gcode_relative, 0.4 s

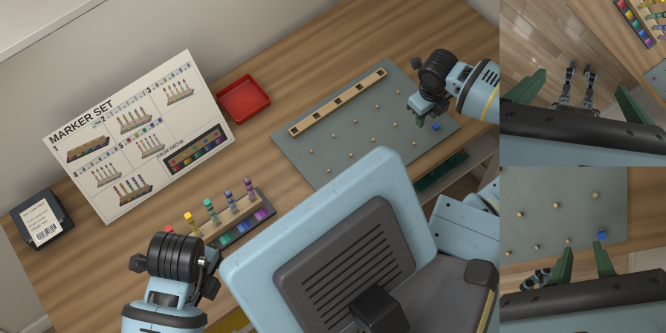R 211 -639 97, 1 0 -100, -49 -87 0, 32. L 422 54 424, 0 0 -100, 0 -100 0, 110. Base. Camera 92 228 1481, 30 -36 -88, -89 -43 -13

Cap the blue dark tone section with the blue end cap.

T1 G91 G1 X-22.3 Y-26.6 Z-39.0
